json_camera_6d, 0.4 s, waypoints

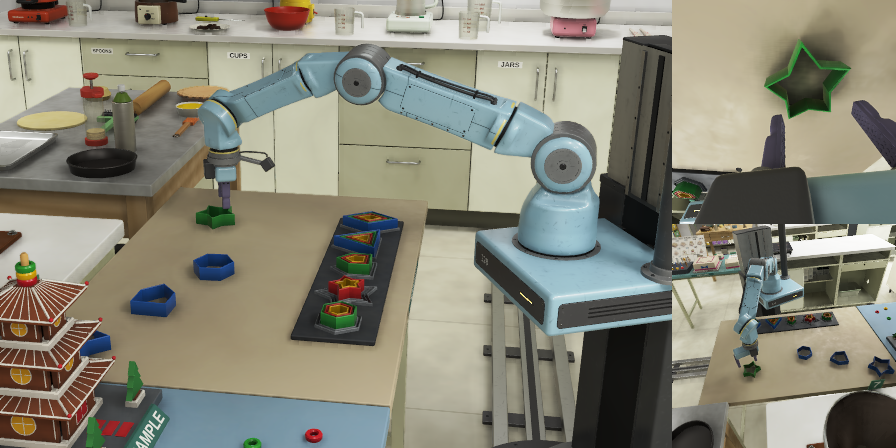R -235 -47 2000, 0 93 36, -22 -35 91, 68. Base. Camera 1527, 0 -93 -36
{"arm": {"position": [-0.235, -0.047, 2.000], "rotation": [-0.975, 0.077, -0.209, -0.223, -0.352, 0.909], "gripper": 0.068}, "base": [0.000, 0.000, 0.000]}

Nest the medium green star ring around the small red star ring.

{"arm": {"position": [-0.235, -0.018, 2.014], "rotation": [-0.975, 0.075, -0.207, -0.221, -0.351, 0.910], "gripper": 0.060}, "base": [0.000, 0.000, 0.000]}
